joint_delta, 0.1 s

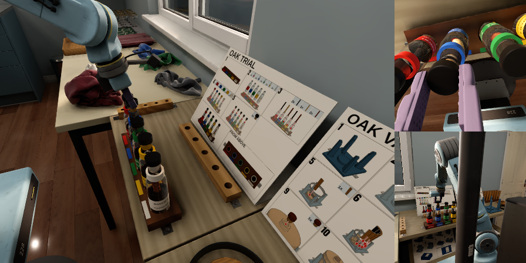R joints -64 23 -69 113 16 54 145, 510 68 203, 26 0 -97, 1 -100 1, 30. Torso joints 405. Base. Camera 460 -444 477, 33 73 -60, 91 -41 1

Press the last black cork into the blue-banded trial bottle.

R505503506506509491497471 B500500500
